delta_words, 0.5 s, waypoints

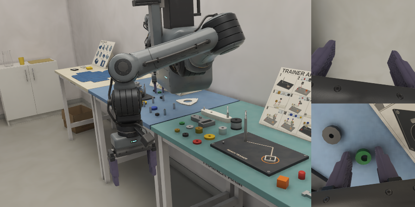R -15 587 2181, 0 100 -1, 100 0 -2, 42. L -88 429 749, 0 100 0, -92 0 -39, 94. Base. Camera 601, -2 30 95, 100 7 0

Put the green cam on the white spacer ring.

R right 0 tipaway 0 close 42 L right 0 B500500500
